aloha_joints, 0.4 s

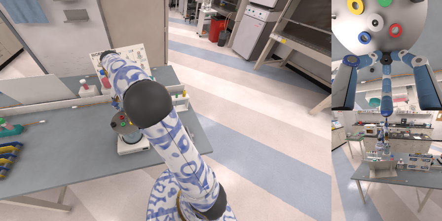R joints -48 29 -30 79 15 76 -30, 506 239 205, -1 0 -100, 67 74 0, 18, tips 0 -18 146, 14 9 146, -14 8 146. Torso joints 527. Base. Head -12 48. Camera 18 135 690, 65 -14 -74, -21 -98 0
[-0.834, 0.515, -0.515, 1.379, 0.258, 1.319, -0.522, 0.13, 0.000, -0.018, 0.146, 0.014, 0.009, 0.146, -0.014, 0.008, 0.146, 0.527, 0.000, 0.000, 0.000, -0.209, 0.837]

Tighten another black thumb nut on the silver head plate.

[-0.942, 0.547, -0.684, 1.383, 0.345, 1.335, 0.378, 0.02, 0.000, -0.005, 0.140, 0.000, -0.001, 0.138, -0.001, -0.001, 0.138, 0.527, 0.000, 0.000, 0.000, -0.208, 0.837]
